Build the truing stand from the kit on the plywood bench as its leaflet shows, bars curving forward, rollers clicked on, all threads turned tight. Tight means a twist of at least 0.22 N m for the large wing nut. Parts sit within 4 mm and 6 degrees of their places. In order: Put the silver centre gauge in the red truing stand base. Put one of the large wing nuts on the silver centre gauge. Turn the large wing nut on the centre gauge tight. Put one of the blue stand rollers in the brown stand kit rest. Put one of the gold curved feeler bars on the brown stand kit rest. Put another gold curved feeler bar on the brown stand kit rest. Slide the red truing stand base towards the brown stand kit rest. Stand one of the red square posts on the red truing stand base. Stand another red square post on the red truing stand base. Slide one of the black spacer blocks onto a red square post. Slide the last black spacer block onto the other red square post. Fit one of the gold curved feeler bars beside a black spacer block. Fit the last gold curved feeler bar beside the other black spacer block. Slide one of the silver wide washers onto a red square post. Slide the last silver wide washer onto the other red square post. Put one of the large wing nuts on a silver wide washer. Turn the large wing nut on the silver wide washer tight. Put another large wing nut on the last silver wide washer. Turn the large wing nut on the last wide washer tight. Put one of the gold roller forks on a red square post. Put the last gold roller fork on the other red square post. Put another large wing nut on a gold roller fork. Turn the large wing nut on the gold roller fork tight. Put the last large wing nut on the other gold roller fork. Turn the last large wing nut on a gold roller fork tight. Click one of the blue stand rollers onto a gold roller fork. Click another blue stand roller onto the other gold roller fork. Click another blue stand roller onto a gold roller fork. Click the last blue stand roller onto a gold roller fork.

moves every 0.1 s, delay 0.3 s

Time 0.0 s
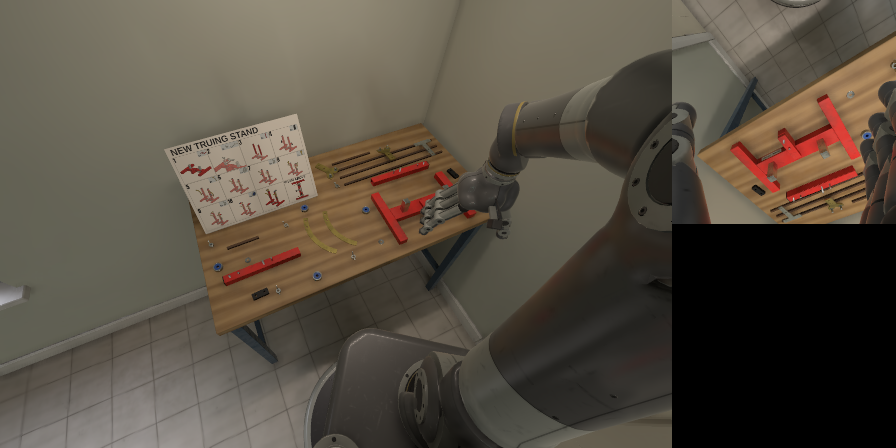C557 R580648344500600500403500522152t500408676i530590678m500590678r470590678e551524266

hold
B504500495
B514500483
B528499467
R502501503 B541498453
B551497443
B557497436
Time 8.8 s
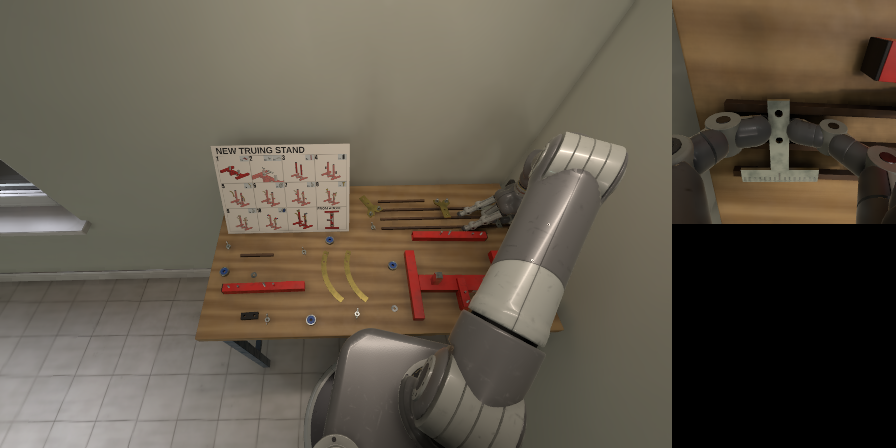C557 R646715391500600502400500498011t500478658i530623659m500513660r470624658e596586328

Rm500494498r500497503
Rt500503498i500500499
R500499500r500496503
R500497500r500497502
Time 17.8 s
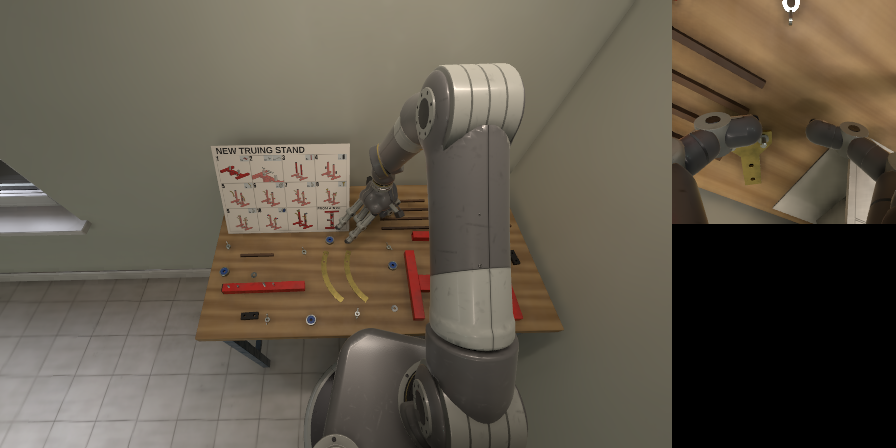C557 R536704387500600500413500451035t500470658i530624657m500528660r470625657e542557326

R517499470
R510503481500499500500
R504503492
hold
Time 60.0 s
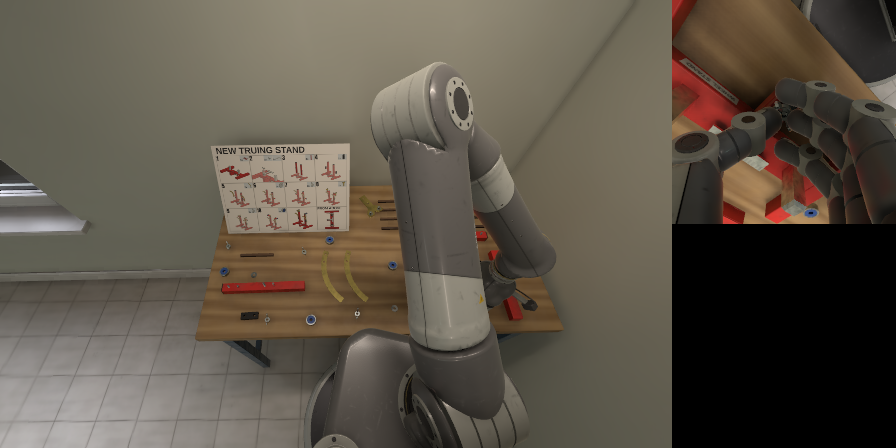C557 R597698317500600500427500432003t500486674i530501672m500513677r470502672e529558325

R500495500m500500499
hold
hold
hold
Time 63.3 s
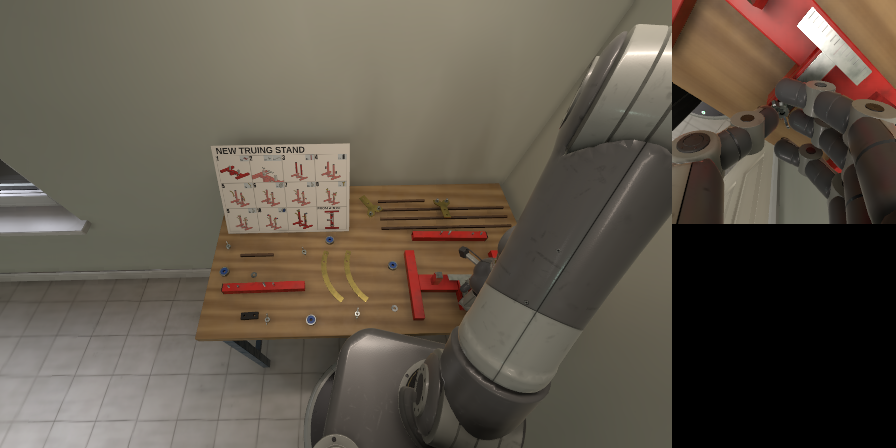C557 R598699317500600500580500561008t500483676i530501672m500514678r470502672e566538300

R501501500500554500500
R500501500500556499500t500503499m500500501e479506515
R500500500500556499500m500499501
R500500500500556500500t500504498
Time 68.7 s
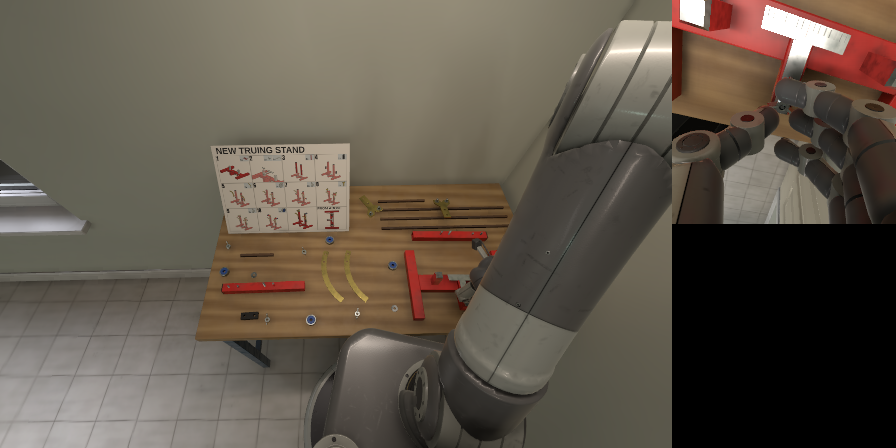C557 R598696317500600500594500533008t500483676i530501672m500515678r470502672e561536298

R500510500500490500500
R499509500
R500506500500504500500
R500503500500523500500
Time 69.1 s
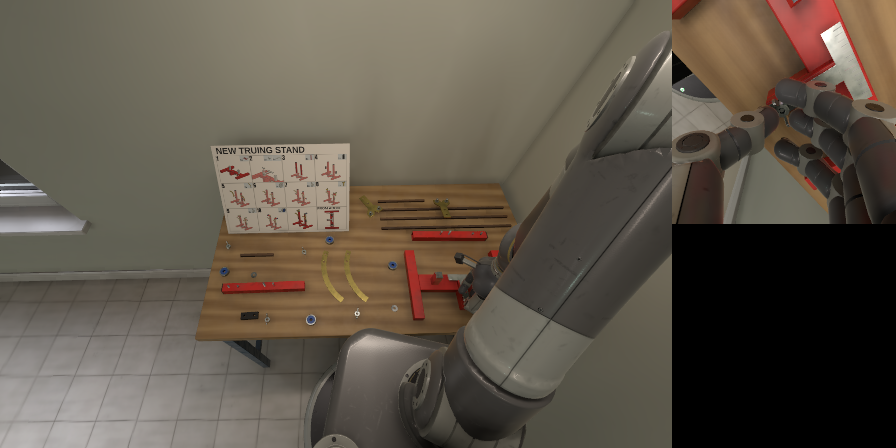C557 R598698317500600500559500581008t500483676i530501672m500515678r470502672e569536296

R501501500500540500500
R500501501500534500500
R500501501501520500500m500499499
Rt500502499
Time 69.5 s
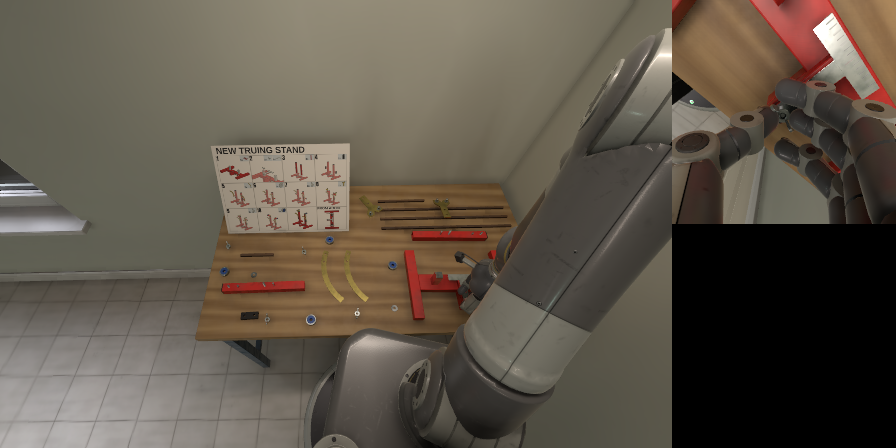C557 R598700317500600500576500566009t500483676i530501672m500515678r470502672e570538299

R500500501500503500500t500503499m500498498
Rt500504499
Rt500504499
R501500501500497499500t500504499m500498500
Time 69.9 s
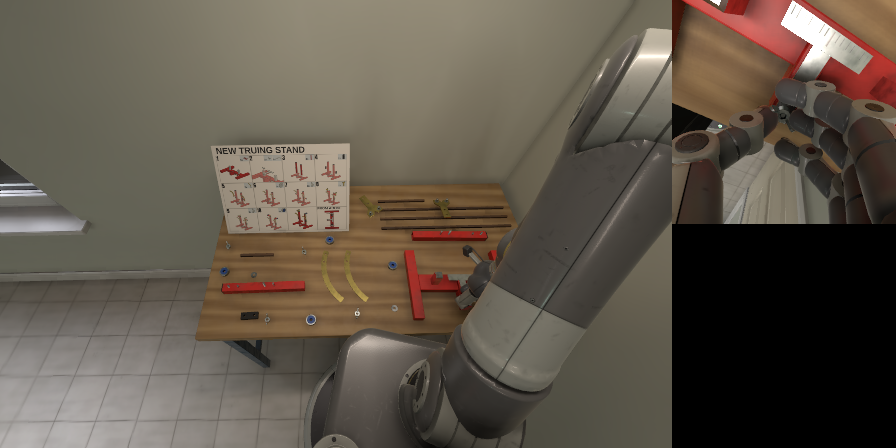C557 R598700317500600500590500544009t500483676i530501672m500515678r470502672e568538300

R500499501500484499500t500504499m500498501
R500497501500473500500
R500490500500475500500
R500483500500483500500t500498501m500501500e489490487
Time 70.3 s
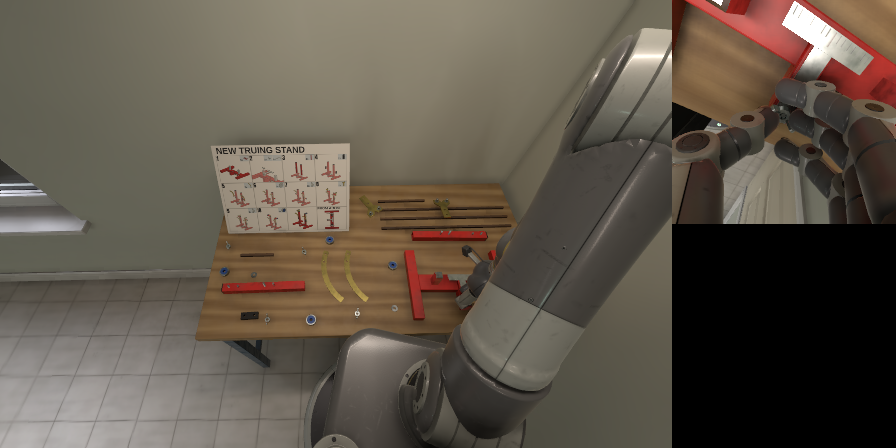C557 R598700317500600500588500548008t500483676i530501672m500515677r470502672e568539301

R499482500500492500500t500497501m500501500e486490487
R500485500e488492489
R501490500t500499500
R500495500500500501500
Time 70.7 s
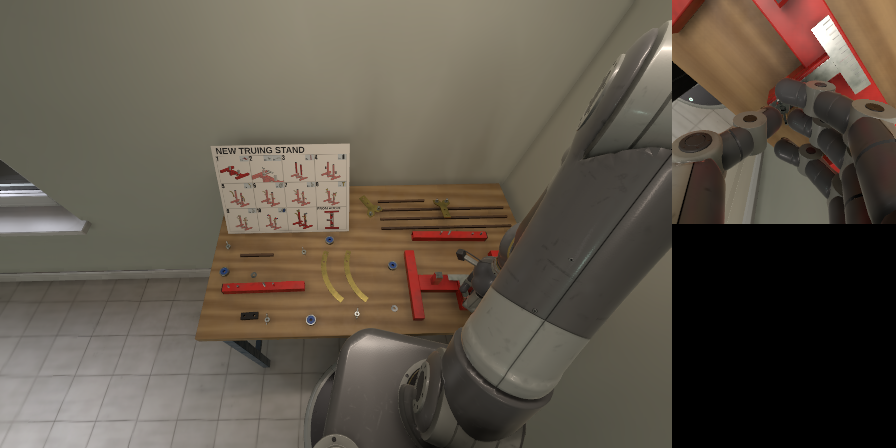C557 R598695317500600500568500573005t500485676i530501672m500514678r470502672e566536296

hold
hold
R500500500
hold
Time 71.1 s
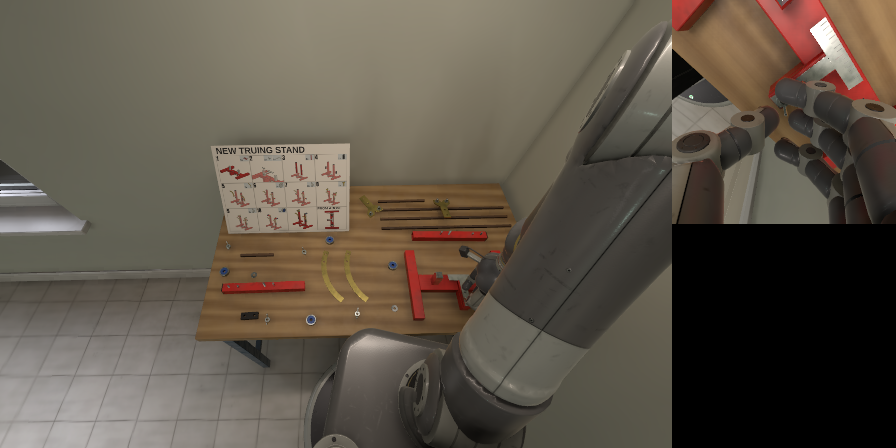C557 R598691317500600501567500574007t500483676i530501672m500514678r470502672e563533292

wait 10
R500510500
R501519500499500499500
R501519501
R500514501
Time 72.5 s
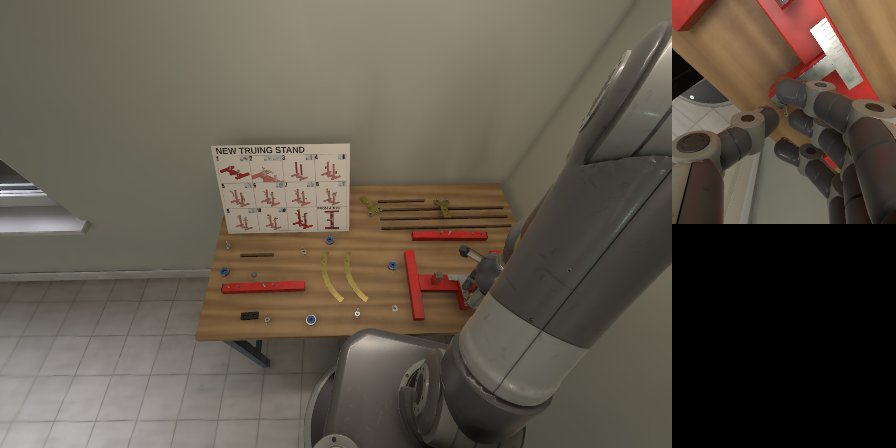C557 R598691317500600500567500574007t500484676i530501672m500514678r470502672e563533292

R500509499
R500505499501504500500
R500502500501522500500
R501501500500541500500
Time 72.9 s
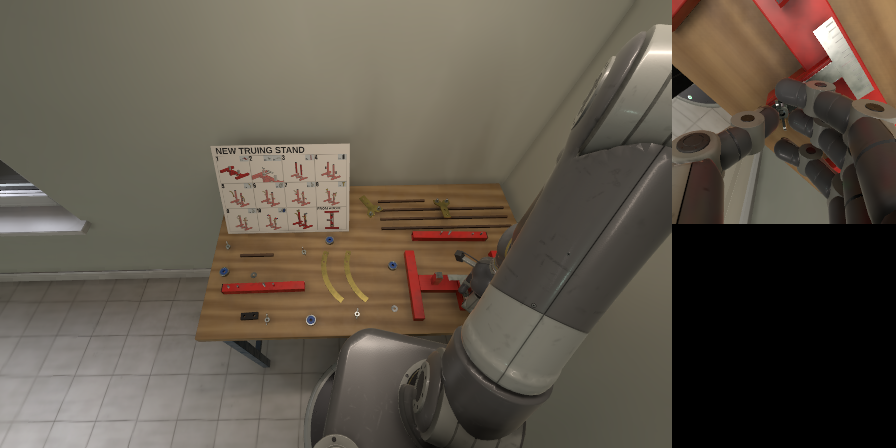C557 R598699317500600499567500574007t500483676i530501672m500514678r470502672e568537298

R500501500500550500500
R500501500500552500500
R500500500500552500500
R500500500500552499500m500500499
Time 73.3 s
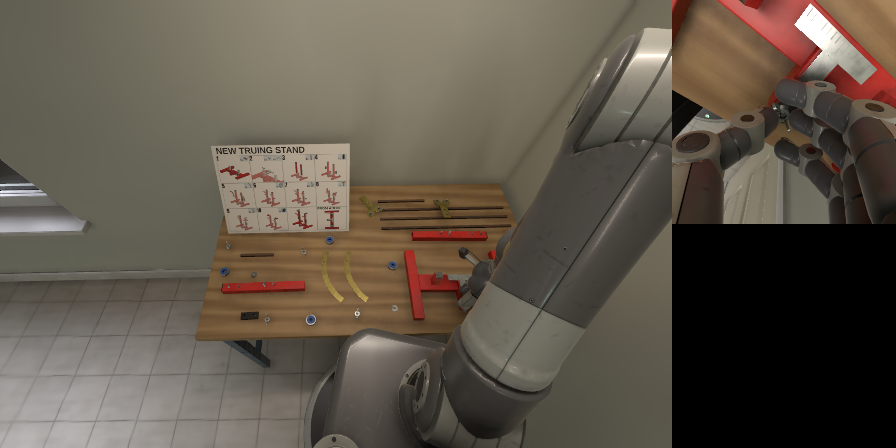C557 R598700317500600500587500549008t500483676i530501672m500514678r470502672e567539301

R500501500500552499500t500502499
R500501500500552500500m500499499e479509516
R501500500500552500500t500503499
R501500500500551500500
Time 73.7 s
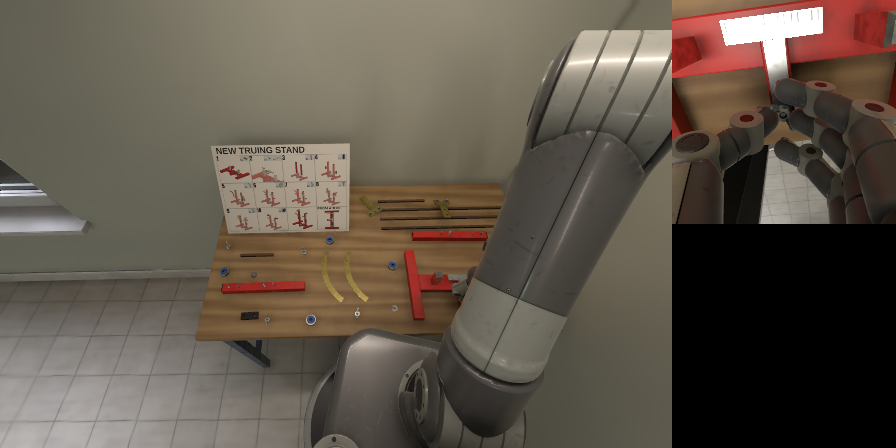C557 R598700316500600500596500472009t500483676i530501672m500515678r470502672e560540306

R500500500500551500500
R500500499499551500500t500500501m500499501
R500500499499551500500m500498501
R500500500500551499500t500501500
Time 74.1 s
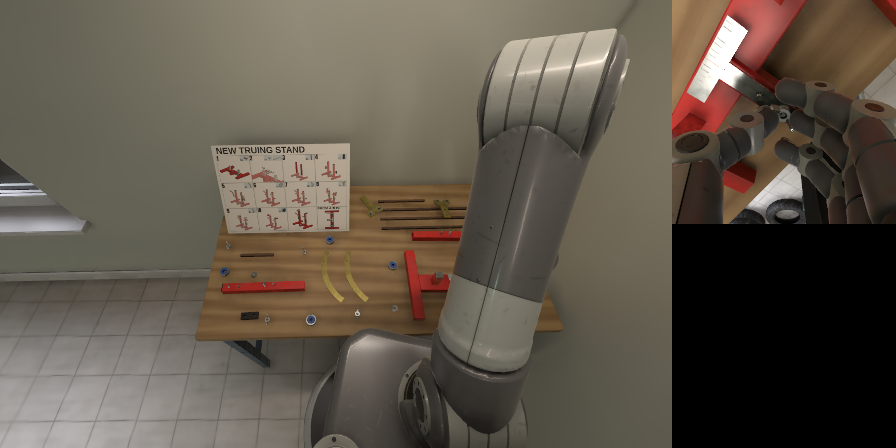C557 R598700316499600500547500412009t500483676i530501672m500515678r470502672e552544312

R500501500500551500500t500502499m500497500
R500501500500549500500t500503498
R500501500500535500500m500497499
R500501499500518500500t500504498m500497498
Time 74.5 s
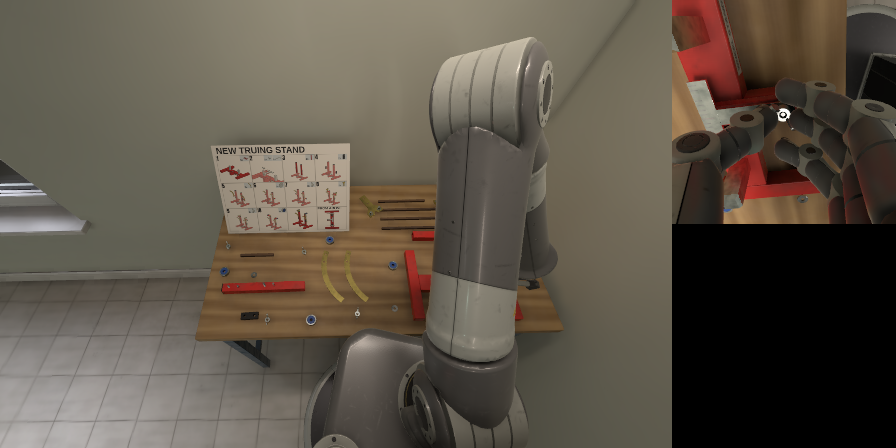C557 R598700316500600500471500404009t500482677i530501672m500515679r470502672e542549318

R500500499500507500500m500498497
Rm500499498
hold
Rt500500501m500500501
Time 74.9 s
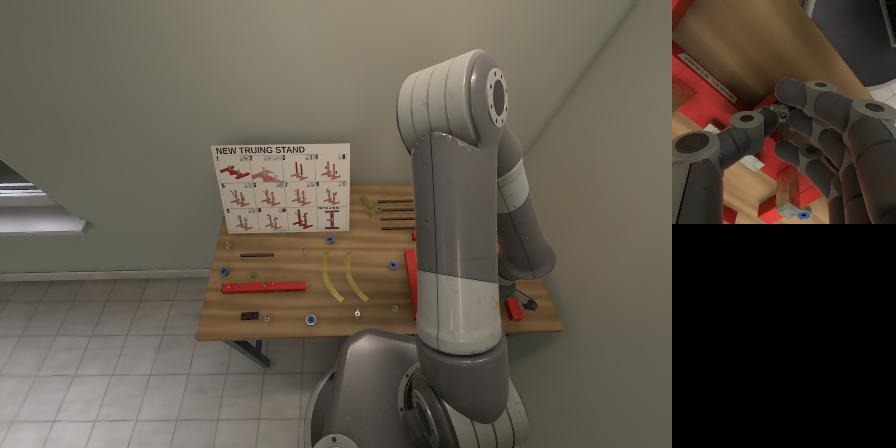C557 R597700316500600501427500432008t500483676i530501672m500514679r470502672e536554323

R500500499500497500500m500500502
R500499500500485500500
R501498500500473500500t500501500m500499501
R501491500500474500500t500502499m500499499
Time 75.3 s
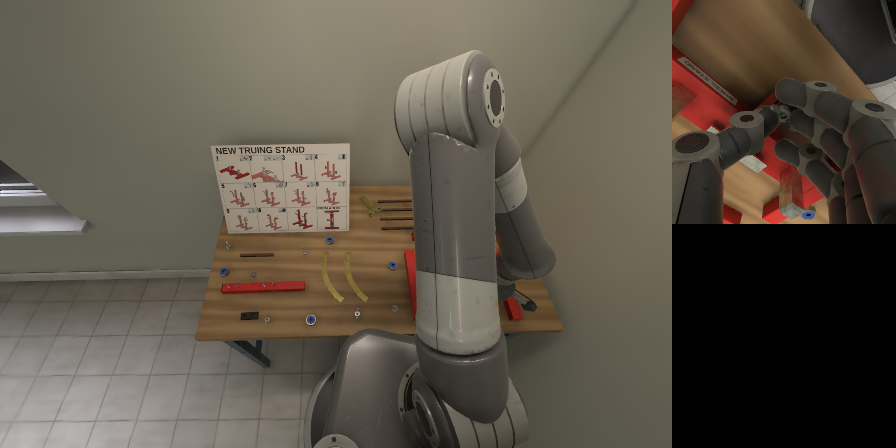C557 R597700316500600501426500433009t500483676i530501672m500515678r470502672e535555323

R500484500500482500500
R499482500500491500500t500501500
R500484500
R500490501t500499500
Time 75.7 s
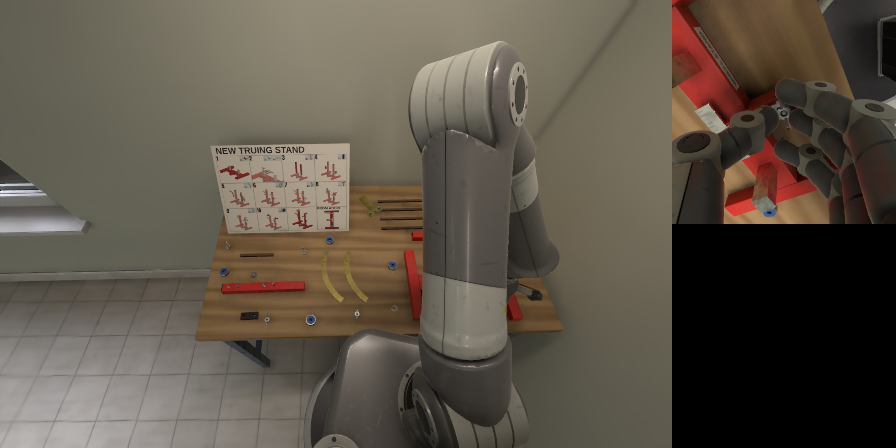C557 R598697316500600501452500412007t500483676i530501672m500514679r470502672e538551319

R500495501
R500498500
hold
hold
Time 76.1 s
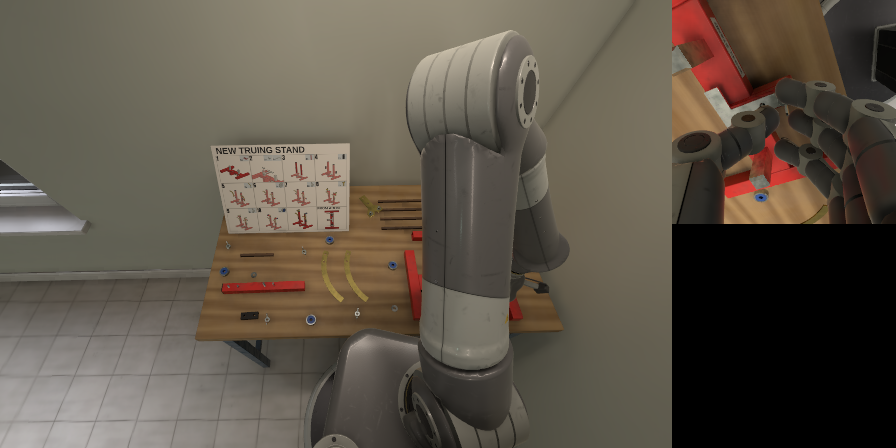C557 R597692317500600501456500410007t500484676i530501672m500514678r470502672e536546313

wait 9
R501501499499477500500
R501503498499454500500
R501503499500447500500
R501503500500446500500
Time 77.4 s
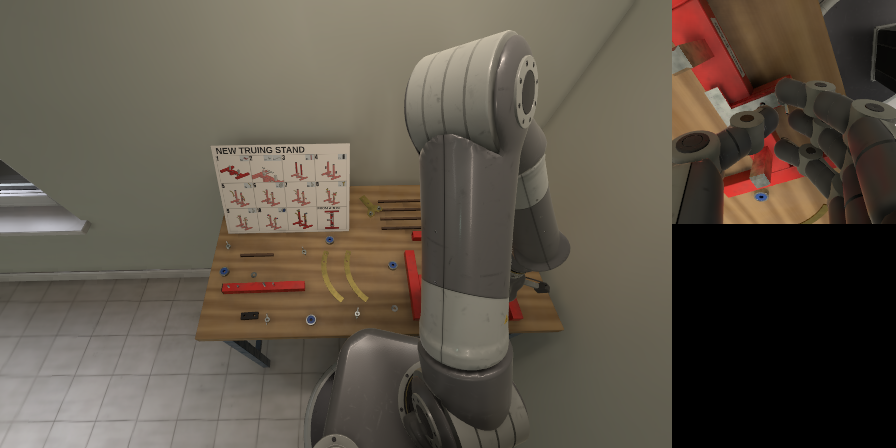C557 R598691316500600500456500410008t500483676i530501672m500514678r470502672e535545313

R500503500500445500500
R500503500500446500500
R501503500500446500500
R501503501500446500500
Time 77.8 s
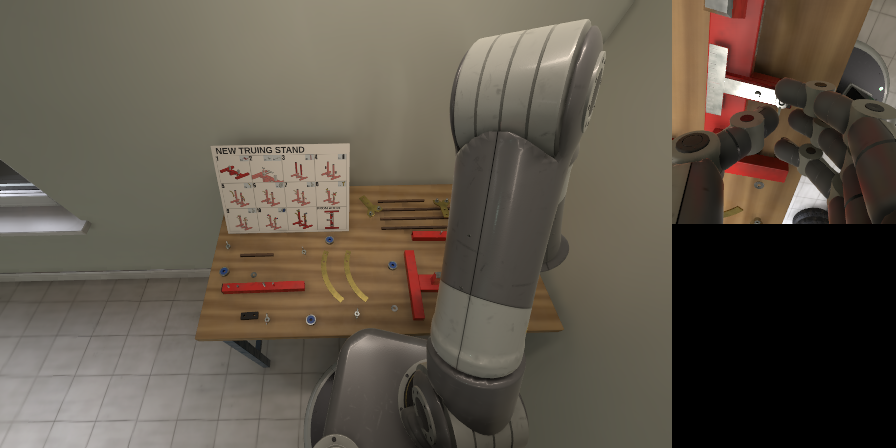C557 R598693316500600499530499405008t500483676i530501672m500514678r470502672e545540308

R500503501500446501500
R500503501500445501500
R500503501500445500500
R500503501501446500500
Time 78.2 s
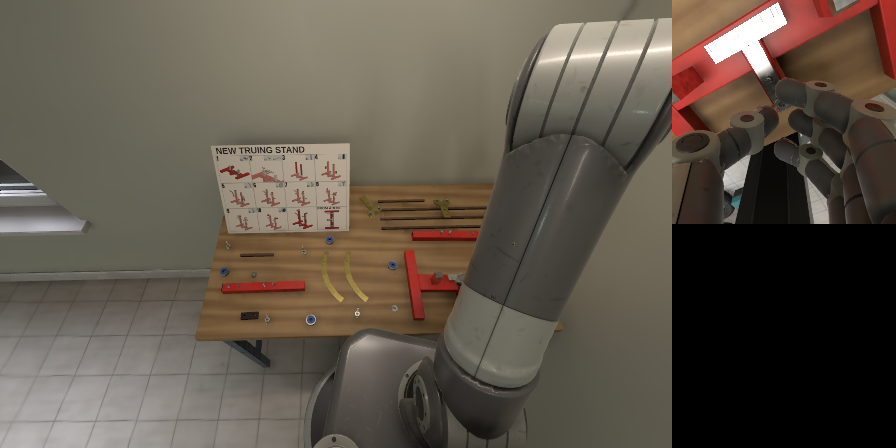C557 R598694316501600499591499458008t500483676i530501672m500514678r470502672e555537302

R500503500500446501500
R500504500500450501500
R500508501500469500500
R499511500
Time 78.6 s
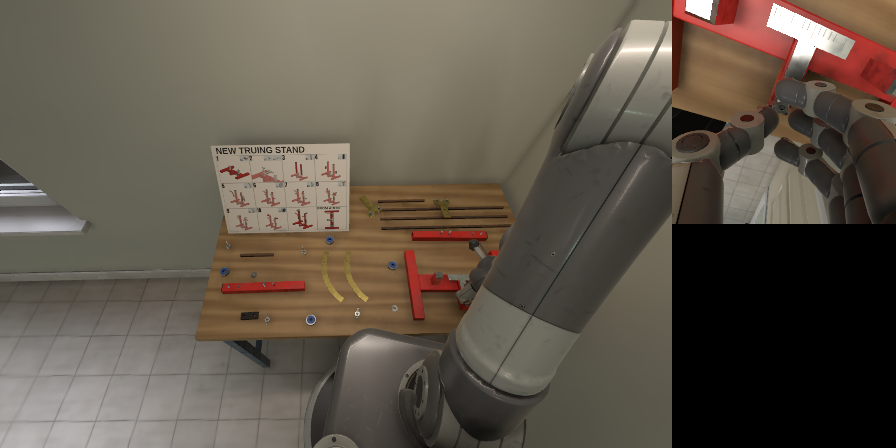C557 R598696317501600500592499540008t500483676i530501672m500514678r470502672e564536297

R499509500
R501505500501504500500
R501503500501521500500t500501500
R500502500500536500500
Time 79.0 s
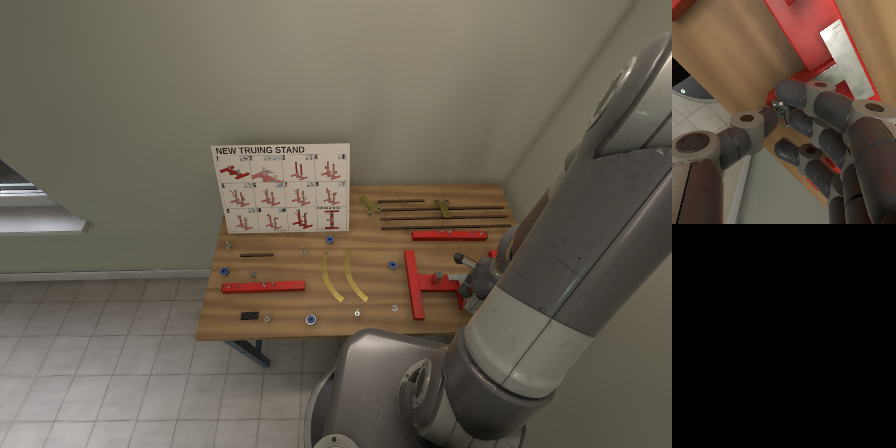C557 R598699317501600500562500578008t500483676i530501672m500514678r470502672e570537297

R500501500500531500500t500502500
R500500501500519500500t500503499
R501500501500509500500t500504499
R501501501m500499499
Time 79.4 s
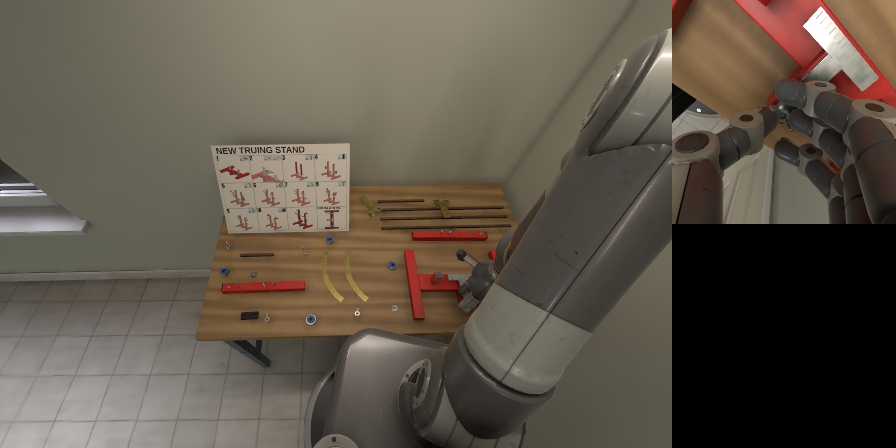C557 R598701317500600500582500558009t500482676i530501672m500515678r470502672e569538299

Rt500505499
Rt500505498m500498498
R501500501500498500500
R500499501500485500500
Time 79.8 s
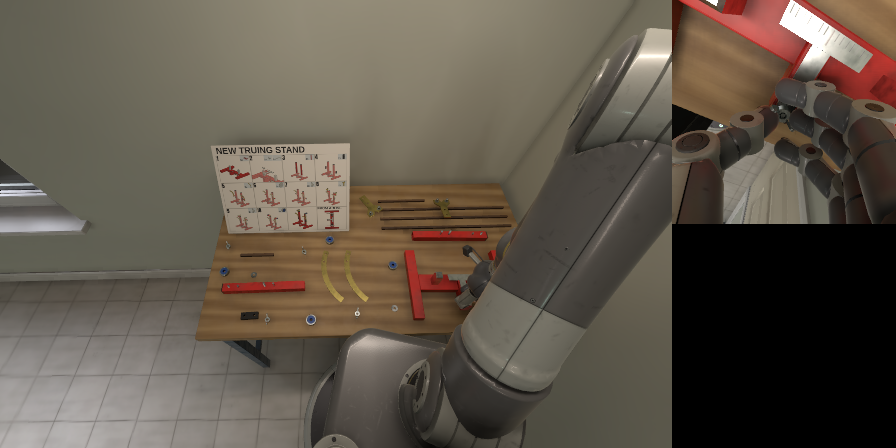C557 R598700316500600500590500543009t500483676i530501672m500515678r470502672e568538300

R500497501501472500500
R501490500501474500500
R501484500500483500500t500497501m500500502
R499482500500492500500t500496502m500501502
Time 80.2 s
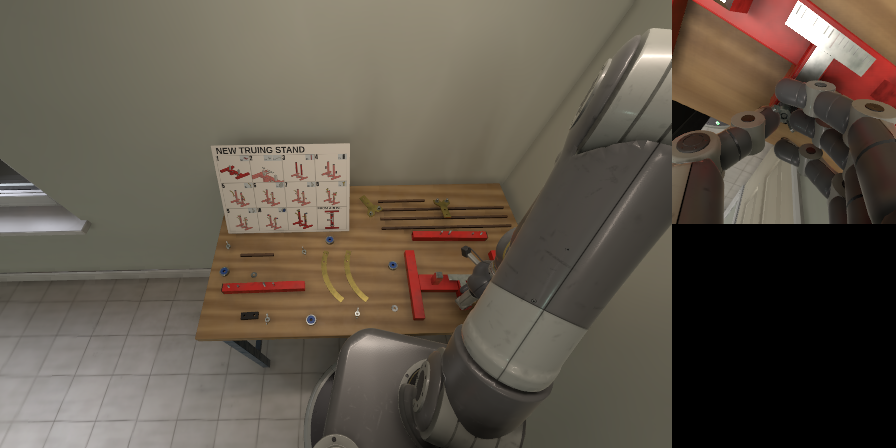C557 R598700316500600500586500552007t500484676i530501672m500515677r470502672e569538299

R499484500t500497501
R500490500499500500500
R500495500
hold
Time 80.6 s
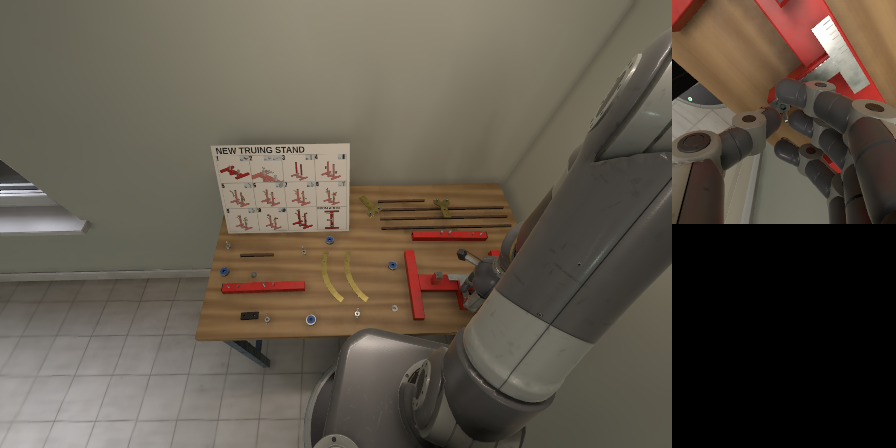C557 R598694317500600501568499573007t500484676i530501672m500514678r470502672e567534293

hold
hold
hold
hold
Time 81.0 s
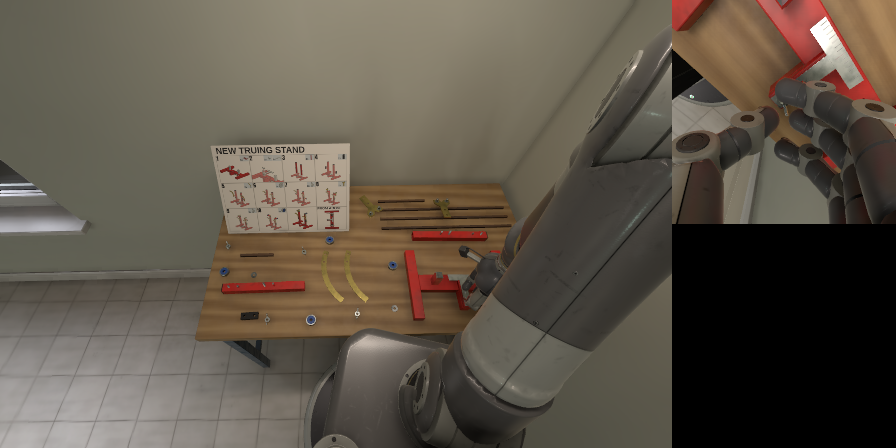C557 R598691317500600500568500574008t500483676i530501672m500515678r470502672e564533291

hold
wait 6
R501510500
R501519500
R501519501
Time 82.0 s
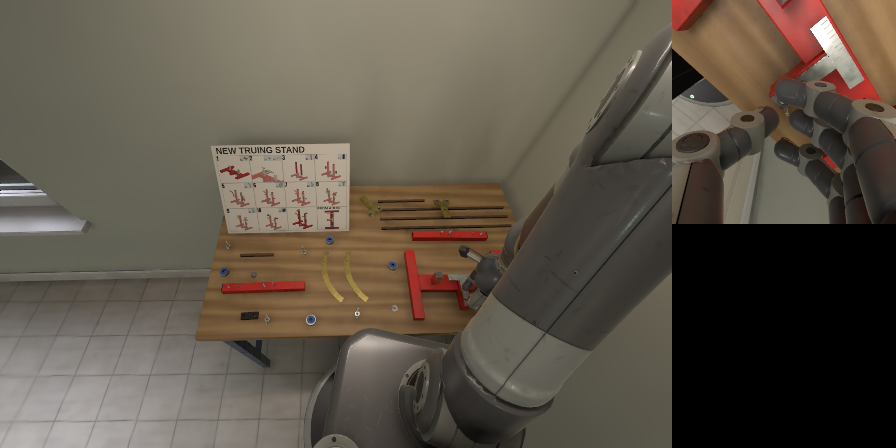C557 R598691317500600500568500574008t500483676i530501672m500515678r470502672e564533291

R501514501
R500509499
R500505500501503500500
R500503500501521500500
